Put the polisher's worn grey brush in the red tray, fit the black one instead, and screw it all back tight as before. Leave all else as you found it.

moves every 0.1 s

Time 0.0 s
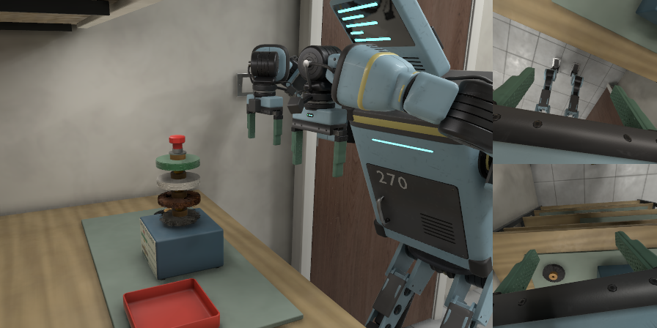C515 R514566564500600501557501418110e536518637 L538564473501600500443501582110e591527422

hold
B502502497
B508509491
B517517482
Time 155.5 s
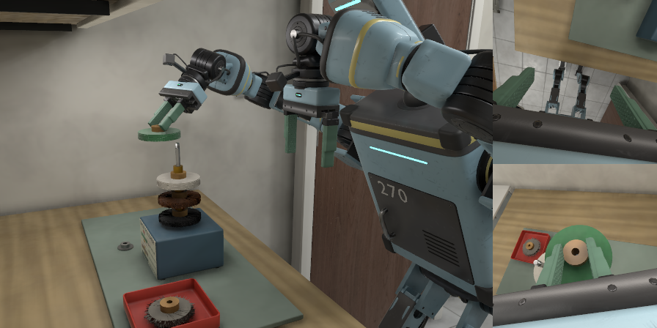C515 R450545504448564444426500568032e514532599 L528551446501600500457501590110e579517392

R531483467
R524497474
R515509484
R507513493
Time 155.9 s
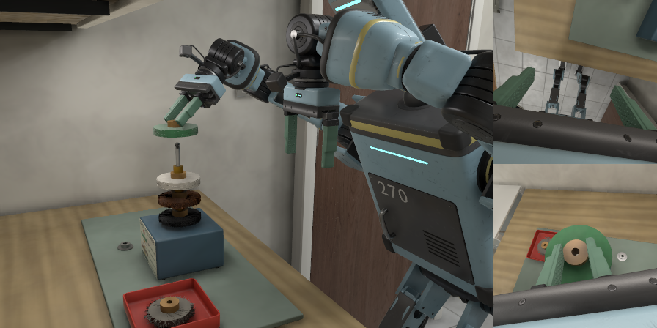C515 R460543493448565444426500568032e512527594 L529551446501600500457501590110e578517392

R501509498
R500506500
R500506500
R500506500
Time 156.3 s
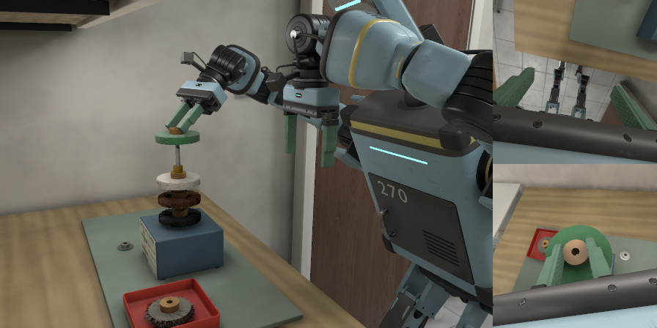C515 R461546492449565444426500568032e512529594 L529551446501600500457501590110e578517392

R499505501
R500503501
R500502500
hold
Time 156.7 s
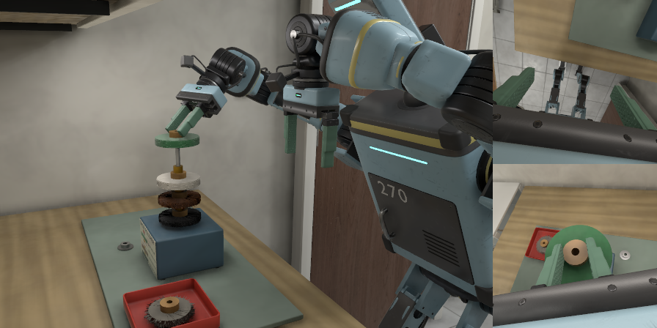C515 R461547493448565444426500568032e512529595 L528551446501600500457501590110e579517392

hold
R500508500
R501517500e501503504
R500524500
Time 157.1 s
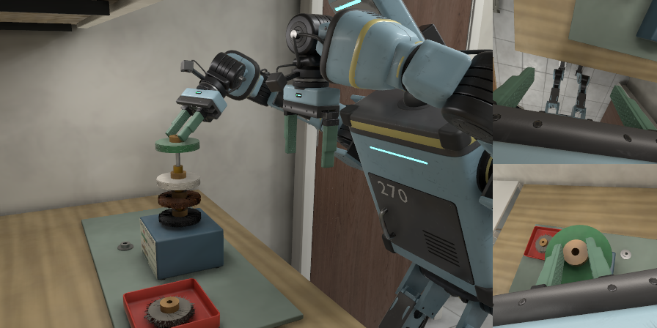C515 R461550492449565444426500567032e512530595 L529551446501600500457500590110e579517392

R500523500
R500520500
R500513500
R500507500
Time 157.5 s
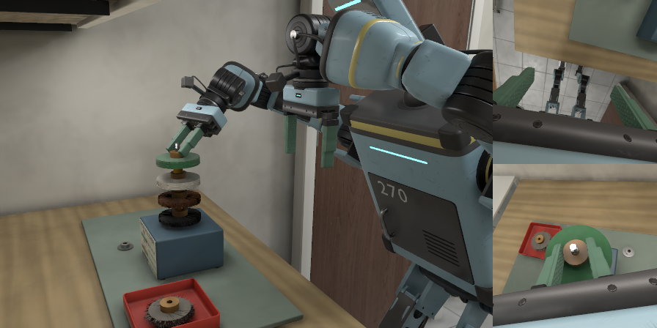C515 R461559492449565444426500567032e511533596 L528551446501600500457501590110e578517392

hold
hold
R500500500500500500518
hold
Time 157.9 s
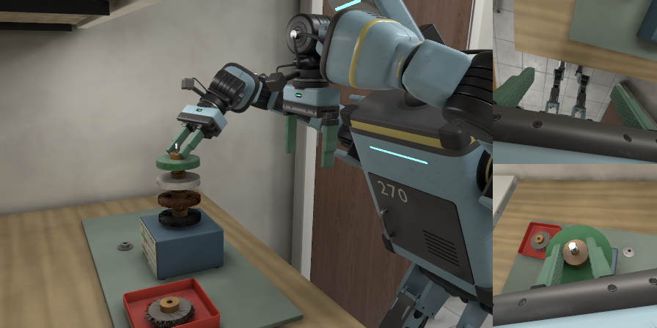C515 R461560492448564444426500567041e511533597 L529551446501600500457501590110e579517392

hold
hold
R503497503
R508491509
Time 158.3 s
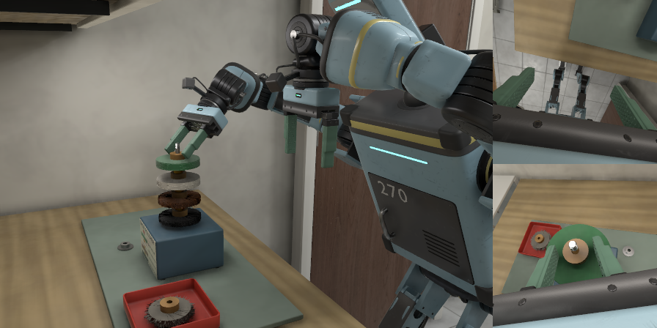C515 R462559493448565444426500567050e512534597 L528551446501600500457500590110e579517392

R509486516500499500500
R506485522500498500500
R497490528500496500495
R486499535500495500500
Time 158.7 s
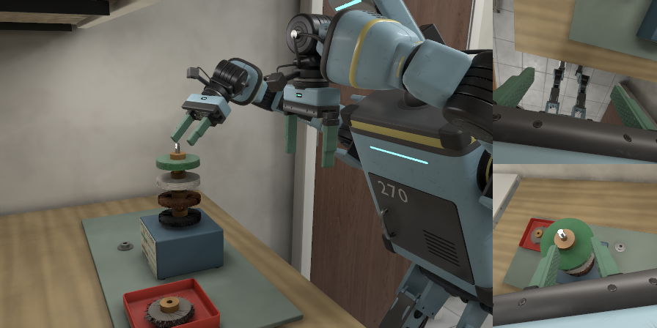C515 R463554504451564441423500564045e516536604 L529551446501600500457500590110e579517392

R475511534500494500497e511514518
R467523528500493500500
R464531519500493500497
R465537511500493500500
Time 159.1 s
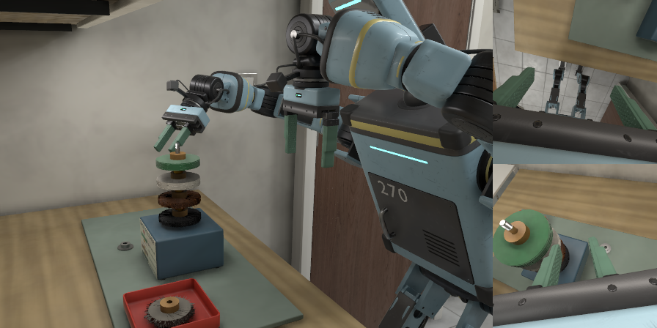C515 R451562514456564437418500557040e519542609 L529551446501600500457500590110e579517392

R466540504500493500500
R468542500500493501500
R470544497501493501500
R472545495501494500500
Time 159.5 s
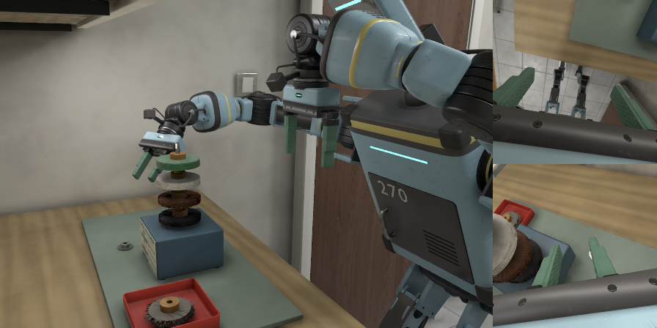C515 R435583514464565433412500547040e513548604 L529551446501600500457501590110e579517392

R474546493500494500500e483515477
R476547493500493501500e484518476
R480548493500493501500
R484549492500493500500
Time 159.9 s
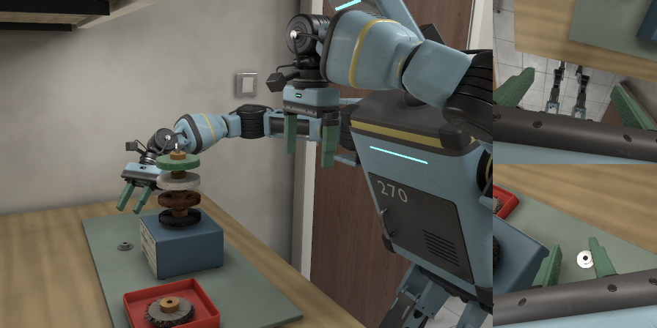C515 R425603511471564429408500538040e506556593 L529551446501600500457501590110e579517392

R489542494500495500500
R495532497500497501500
R498519500
R500508500
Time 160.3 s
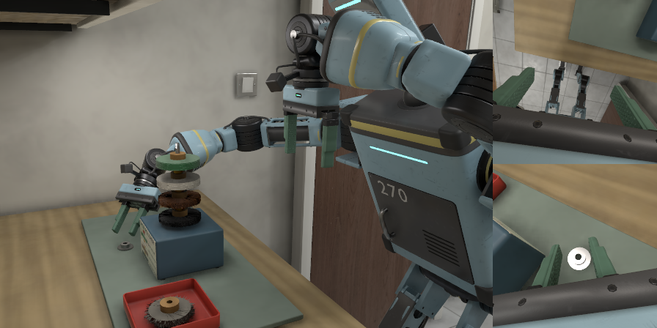C515 R423615510473564428406500534040e503565587 L529551446501600500457501590110e579517392

hold
hold
hold
R500509500
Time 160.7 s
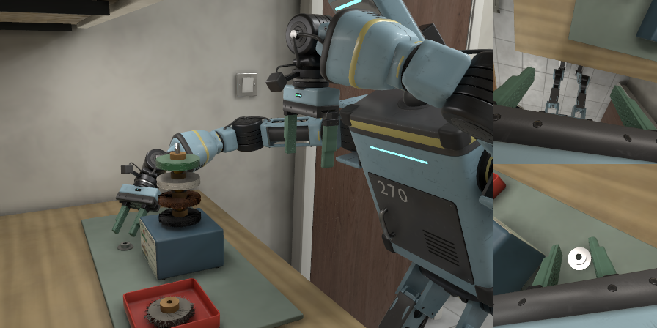C515 R423615510473564428406500535040e503565587 L529551446501600500457501590110e579517392

R500518500
R500519500
R500513500
R500507500
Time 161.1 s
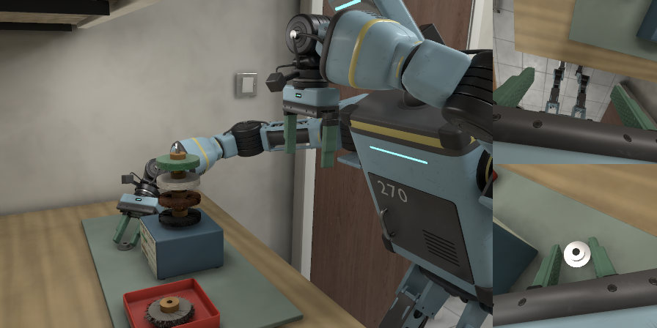C515 R423622510473564428406500534040e503568586 L528551446501600500457501590110e579517392

hold
hold
R500500500500499500472
hold
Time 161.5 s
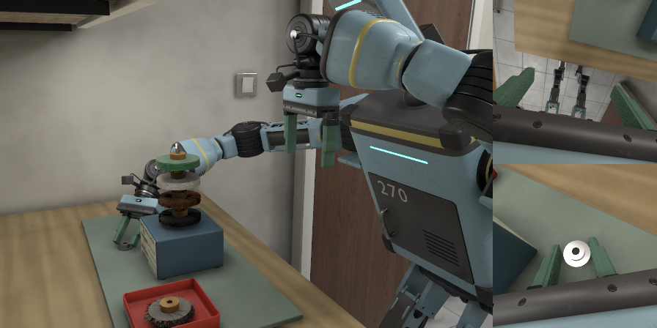C515 R423623510474564428406500534033e503569585 L529551446501600500457501590110e579517392

hold
hold
hold
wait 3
R500490500500501500500
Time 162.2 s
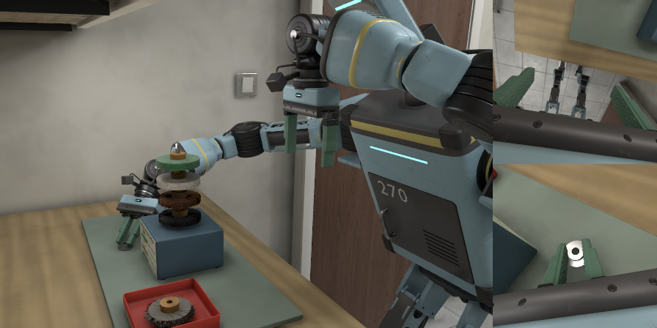C515 R423623510474564428406500534021e503569585 L528551446501600500457501590110e579517392

R501478499500502500500
R503463498500504500500
R506455498500505500500e505470515
R509450497500505500500
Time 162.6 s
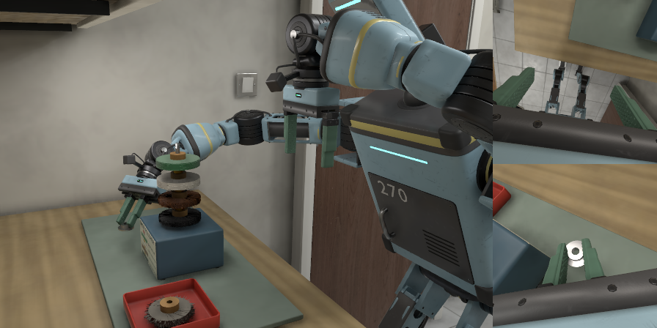C515 R425606509469564430408500540021e504560590 L529551446501600500457501590110e579517392

R511449495500506499500
R513450494500506499500
R514450494500506500500
R515451494500506500500
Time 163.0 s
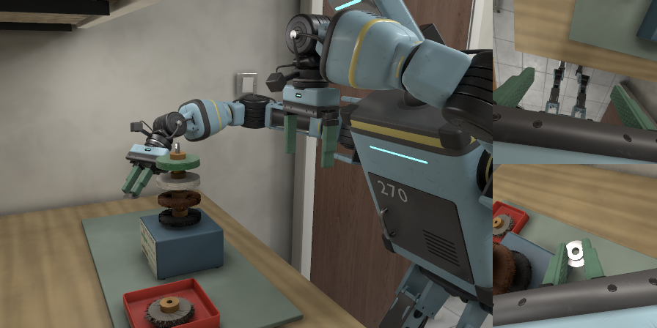C515 R431585506463564433412500548021e507548595 L528551446501600500457501590110e579517392

R517451492500506500500
R518452492500506500500e508476505
R520452491500506500500e508474503
R522455490500506499500
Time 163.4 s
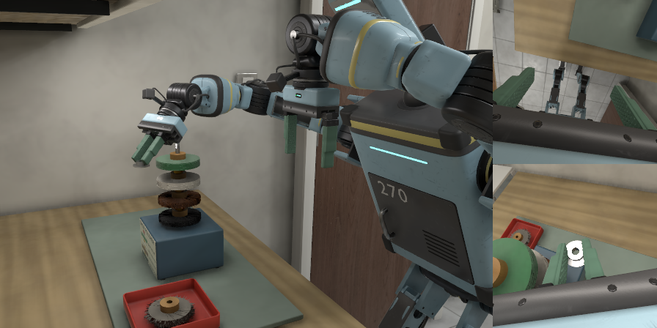C515 R439564503457564436417500556021e510538597 L528551446501600500457501590110e579517392

R524456489500506499500
R528459487500506500500
R531462485500506500500
R534472484499506500500e502489496
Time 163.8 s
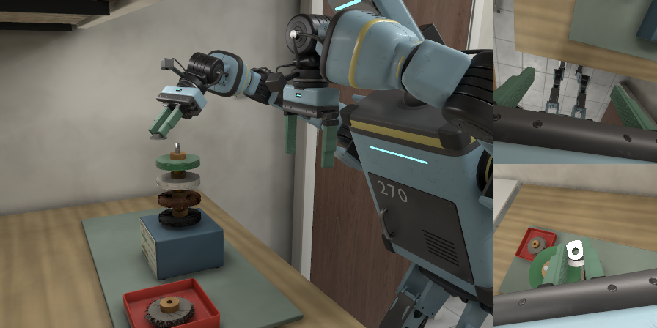C515 R451547497452564441422500563021e513529596 L529551446501600500457501590110e578517392

R534483484499505500500e498498495
R525499488500504500500e497503497
R515509492500503499500e498502498
R507511496e500501501
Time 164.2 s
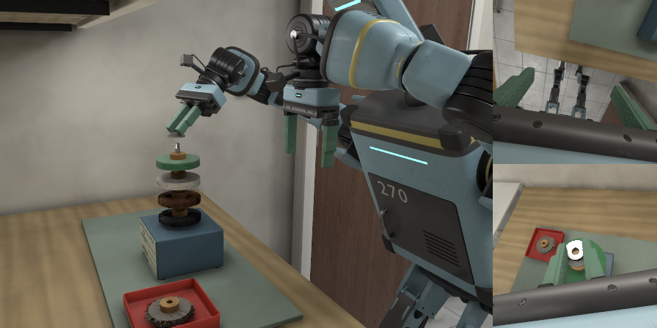C515 R461547493449564443426500567021e512529595 L528551446501600500457501590110e578517392

R502508499
R501506500
R500506500
R499506500
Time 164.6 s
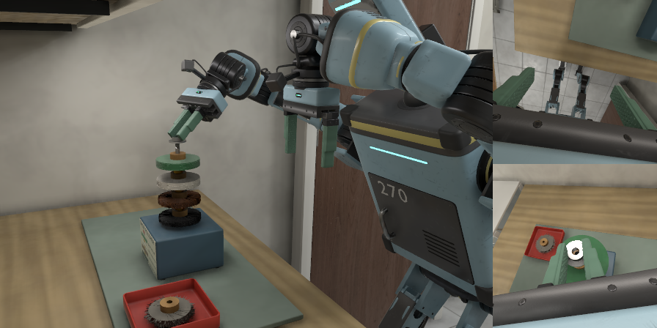C515 R461550493449564443426500567021e512530596 L529551446501600500457501590110e579517392

R500506500
R500504500
hold
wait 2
R500505500
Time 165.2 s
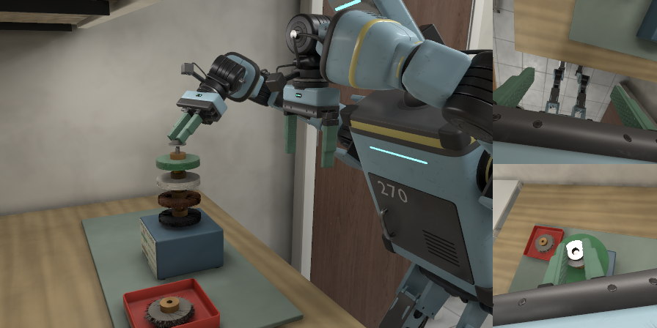C515 R461551493449565443426500567021e512530596 L529551446501600500457501590110e579517392

R501510500
R501512500
R500511501
R500512501
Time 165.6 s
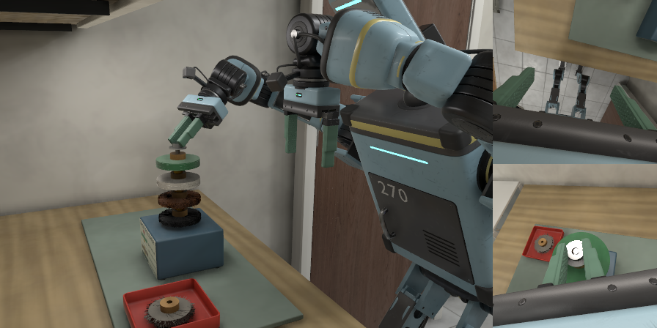C515 R461553493448563442426500567021e512532597 L529551446501600500457500590110e579517392

hold
R500501500500500500500
hold
hold
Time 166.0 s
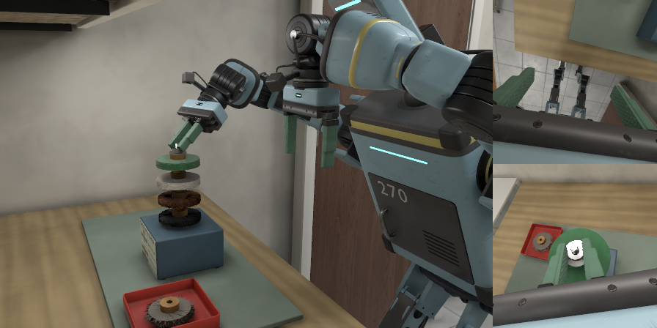C515 R461556493449564443426500567021e512533597 L528551446501600500457501590110e578517392

R500500500500500500517
hold
hold
hold
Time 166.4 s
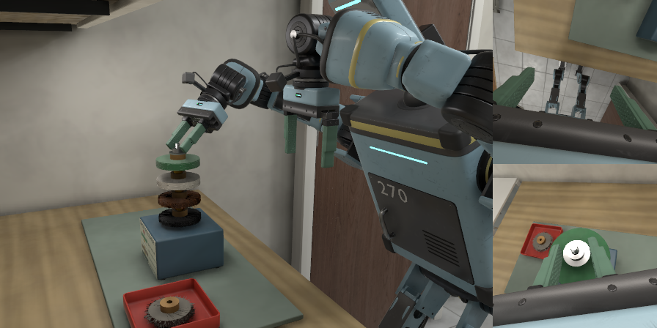C515 R461556493449564443426500567038e512533597 L528551446501600500457501590110e579517392

R501499500
R504495504
R508490509501500500500
R510488511502498499500
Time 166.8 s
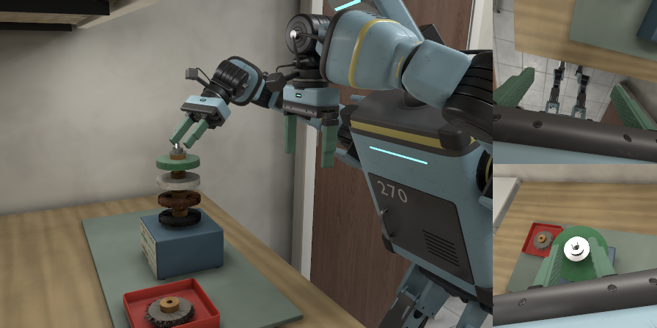C515 R463554495448564443426500567038e513532598 L528551446501600500457501590110e578517392

R511490512503494497503
R513492518505490496500
R516494526507487495503
R516499532508485494500
